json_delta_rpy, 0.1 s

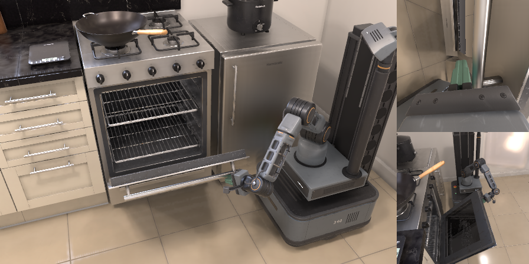R 536 100 488, 34 -84 -42, 16 -39 91, 0. Camera 1046 1204 1584, -26 -78 -57, -95 32 -1

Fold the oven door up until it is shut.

{"arm": {"position": {"x": -0.6, "y": -15.0, "z": 18.8}, "rotation": {"roll": 1.2, "pitch": 0.3, "yaw": -1.4}}}
